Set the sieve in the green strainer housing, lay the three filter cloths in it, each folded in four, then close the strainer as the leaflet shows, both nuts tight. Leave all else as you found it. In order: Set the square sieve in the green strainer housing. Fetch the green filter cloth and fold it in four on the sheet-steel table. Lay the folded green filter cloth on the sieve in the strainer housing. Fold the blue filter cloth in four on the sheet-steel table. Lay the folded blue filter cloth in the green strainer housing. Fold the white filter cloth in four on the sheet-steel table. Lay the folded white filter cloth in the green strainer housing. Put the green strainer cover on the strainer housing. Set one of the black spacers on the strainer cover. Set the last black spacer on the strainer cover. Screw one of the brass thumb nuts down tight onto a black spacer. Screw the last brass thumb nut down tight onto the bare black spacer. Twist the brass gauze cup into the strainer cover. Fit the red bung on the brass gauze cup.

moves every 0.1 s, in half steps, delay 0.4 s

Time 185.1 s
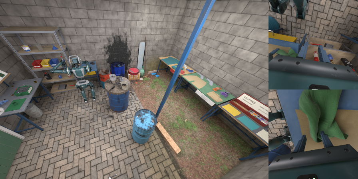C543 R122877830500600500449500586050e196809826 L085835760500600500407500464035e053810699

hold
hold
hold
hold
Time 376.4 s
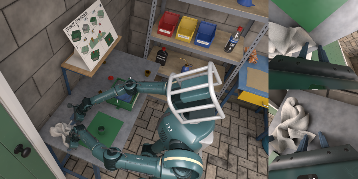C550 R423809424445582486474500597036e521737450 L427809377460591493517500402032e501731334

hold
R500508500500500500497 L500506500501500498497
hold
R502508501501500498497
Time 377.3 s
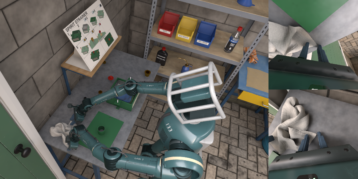C550 R423809424444581485474501597030e521738449 L427809377460591494517501402030e501731334

R501508503501500498497
L500506500498500499497
R501510503501500498497 L500508500
L501508498501500498497
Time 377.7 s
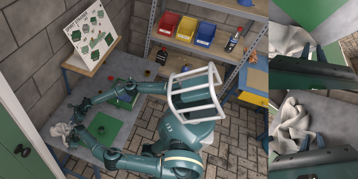C550 R423809424444581485474500597024e521738449 L427809377460591494517501402024e501731333

R501508503501500498497
L500508500498500499497
R501510503503500499497
L501508498500500500497
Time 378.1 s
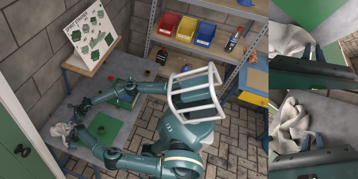C550 R423809424444581485474501597018e521738449 L427809377460591493517500402018e501731334

R501508503501500498497
L501508498499500497497
R503510504501500498497
hold
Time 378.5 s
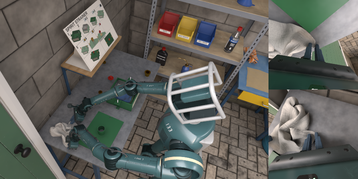C550 R423809424444581485474500597013e521738449 L427809377460591493517500402012e501731334

R501508503501500498497
hold
hold
hold
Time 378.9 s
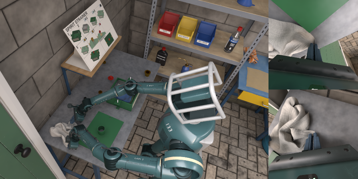C550 R423809424444581484474500597003e522738449 L427809377460591493517500401002e501731334

R503492504 L499488497
R505470507 L497468496
R505442509 L497442496
R508426511500502500500 L499426497
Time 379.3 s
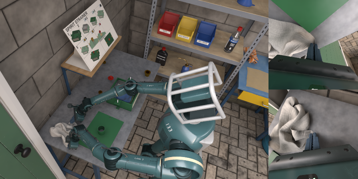C550 R423809424444581484474500597002e522738449 L427809377460591493517500401002e501731334

R510424512499504497500 L497422496502498501500
R511426510499506497500 L498424499502496501500e494452479
R511424510496508498500 L500422500502496501500e494448484
R514426511496510498500 L504422502504494502500
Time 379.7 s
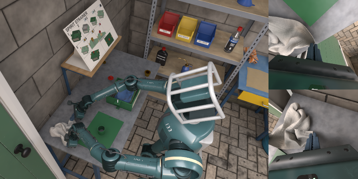C550 R424800426444582485474500597002e522733455 L427800377460592493517500401002e499727330

R518426509495510497500 L504422500504492500500
R521428508495512497500 L506424501504494500500
R522428509495514497500 L508424502506492501500
R525428508493516497500 L510424503506490501500
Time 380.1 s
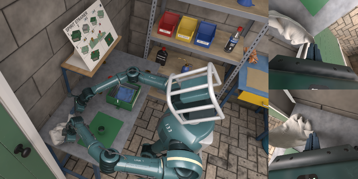C550 R426783428445582487480502598002e523723464 L427783377459591494520502402002e498716326

R527430509494518495500e516454521 L512426503506490501500e507454490
R528430511494518495500e519456520 L513428504505490503500
R530432512493518497500e519462520 L517428506507488503500
R531432515493520497500e522462519 L521428512508488502500
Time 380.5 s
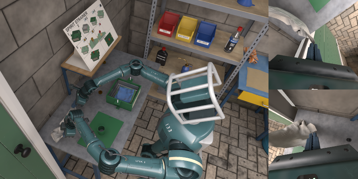C550 R430769430445583488488506599002e527713470 L428767377459591495525506403002e498707322

R532432518493520497500 L526430515506490501500
R532434518494518495500 L531432519506490501500
R532436520492518494500 L534434521508490502500
R536438522491518496500 L537436525508490502500
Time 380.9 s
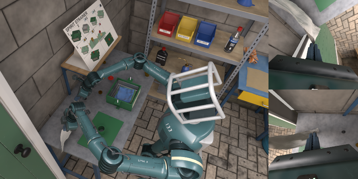C550 R437753432446584492502511599002e531704475 L431751378458591496533512406002e499698320

R539440525493520497500 L541442526508488502500
R541444529493520497500 L545450531508488502500
R548450534491522496500 L549456533508488502500
R551458536492522494500 L554464535508486502500e515470516
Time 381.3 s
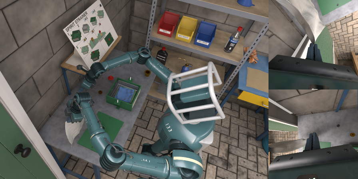C550 R445736437448585495519517597002e536696479 L439734383457590499541518411002e501690320

R553464541492520494500 L559472540508488502500e515470519
R556470545493520497500 L558474541508490502500
R555476547493518497500 L559478544506490501500
R555478547494516495500 L559482544504490500500
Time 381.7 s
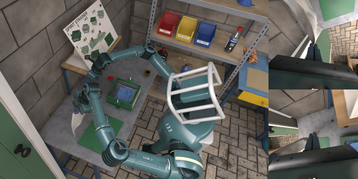C550 R455724444449586498535523591002e543691485 L449723390456590500549524416002e504684322

R554482549495512496500e550498529 L560484545504492500500
R554484549496510498500 L560486545504494502500
R556488549496508498500 L560488545504496502500
R555490551498508499500 L560492545
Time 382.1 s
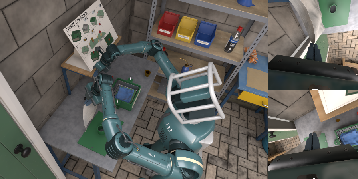C550 R465718452451587500547526584002e553690492 L461718398454589501555529422002e507678326

R550492549499506497500 L555496542503498499500
R544494542 L551496538
R532498531 L540498528
R523500522 L526500519e515490520
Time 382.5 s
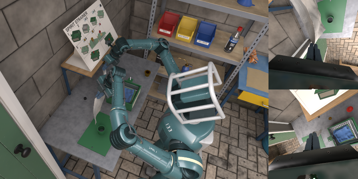C550 R478715463453588501554528579002e564691499 L474714409453588501558532425002e510675334

R512500512 L513500511e510492512
hold
hold
hold
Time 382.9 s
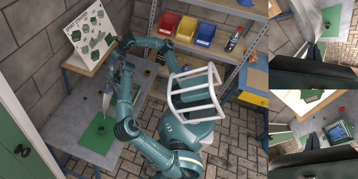C550 R488714473454589502556528578002e574695503 L486713418454589502559533426002e514674342

hold
hold
hold
hold
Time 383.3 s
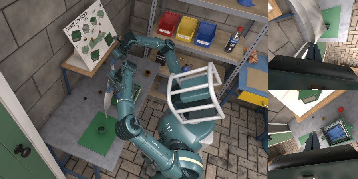C550 R489713474454589502556527578002e575695504 L487713419454589502559533426002e515673343

hold
hold
hold
hold
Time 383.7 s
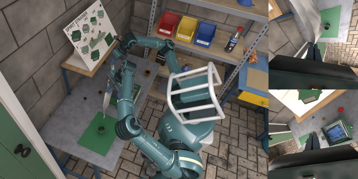C550 R489714474454589502556527578002e575695504 L487713419454589502559533426002e515673343

hold
hold
hold
hold
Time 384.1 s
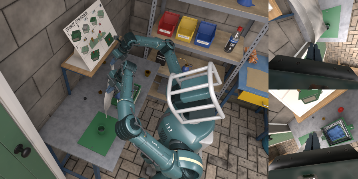C550 R489714474454589502556527578002e575695504 L487713419454589502559533426002e515673343

hold
B500498499
B499494496
L499500502499498502500 B498488493
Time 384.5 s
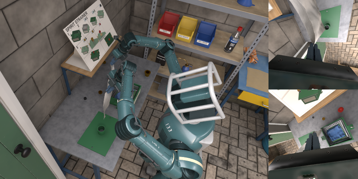C550 R489714474454589502556527578002e575695504 L487713419454589502559533426002e515673343

L501500503 B497482490
L501500503500500500500 B496476487
B495472485
L502500501 B495469483
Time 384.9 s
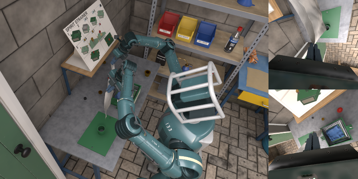C550 R490713476454589502557527578002e576695505 L487713421454589503559533426002e515673344

B494467482
B494466481
B494466481
B494467481
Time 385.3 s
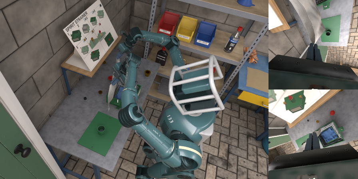C550 R498713492454589504560527575002e585695515 L493713436454588504556533424002e517673357

B495470483
B496473485
R499500497500502500500 B496477487
B497481489
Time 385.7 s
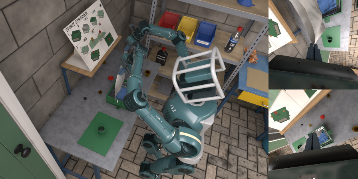C550 R509713509455589506564528572002e598695530 L501713454454588507552533421002e522673376

R500500500500500500500 B498487493
B499493496
B499497498
R499498497 B500495497
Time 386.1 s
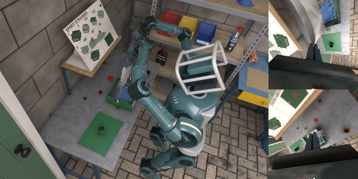C550 R521714527455589509568528568002e610695541 L510713472454588509548533418002e526673391

B501490494
B502483491
B502477488
B502473485
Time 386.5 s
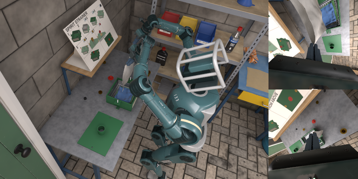C550 R524714530455589509569528567002e614696545 L513713476454588510547533418002e528673396

B502470482
B502467481
B502465481
B502466481
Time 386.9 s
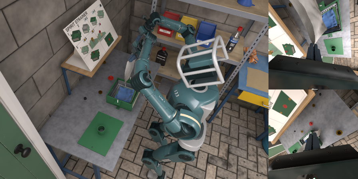C550 R530714541455589511571528565002e619695551 L516713487455588511544533416002e529673405

B502467481
B503469482
B502472484
B502476486
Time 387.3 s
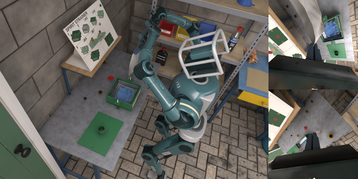C550 R542714560456589513574528561002e631695565 L525713507455588514539533414002e533673424

B501480489
B501486492
B501492495
hold
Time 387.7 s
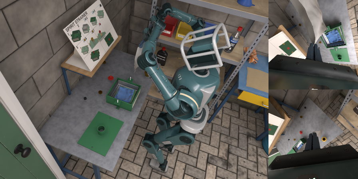C550 R553714577457589516578528557002e643695577 L534713525456588516534533412002e537673442

hold
hold
hold
hold
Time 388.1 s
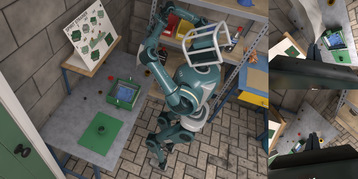C550 R558714584457589516579528555002e649695583 L538713531456588517532533411002e540673451

hold
hold
hold
hold
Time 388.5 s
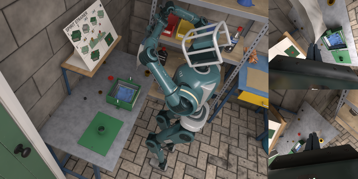C550 R558714583457589517579528555002e649695583 L538713531456588517532533411002e540673450

hold
hold
hold
hold
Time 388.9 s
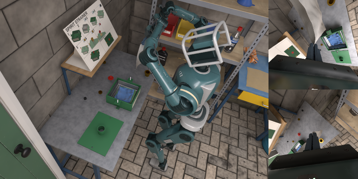C550 R558714583457589517579528555002e649695583 L538713531457588517532533411002e540673450

R504512500 L504512497
R508526502 L506526496
R510540503 L506540496500498500500
R510550503 L509550495
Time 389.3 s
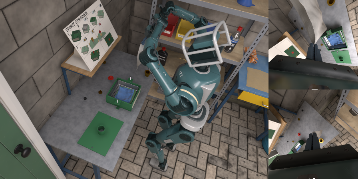C550 R558714583457589517579528555002e649695583 L538713531457588517532533411002e540673450

R507554503498502499500 L506554496501498498500
R505554503 L504554497
R504554502 L501554498
R501554503 L501554498501500498500e492516503
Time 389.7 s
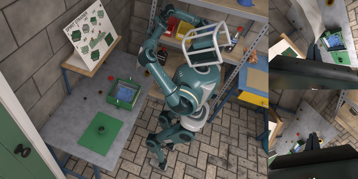C550 R560720583457589517579528555002e652698583 L539720530456588517533533412002e538674450

R496554503 L498554499501498498500
R495552502500502500500 L495552502
R489552504 L491552505
R486552506 L486552506500498500500
